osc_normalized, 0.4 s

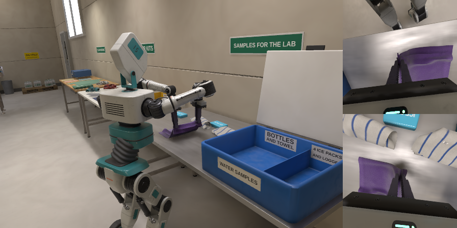R 509 -212 112, 3 8 -100, -35 -93 -9, 11. L 338 -136 111, -4 -13 -99, 34 93 -14, 9. Base. Camera -962 -1156 687, 75 60 -28, 61 -79 -7

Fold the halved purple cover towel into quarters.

[-0.011, -0.031, 0.334, 0.074, -0.028, 0.000, 0.89, -0.006, -0.026, 0.334, -0.120, 0.039, 0.000, 0.92, 0.000, 0.000, 0.000]
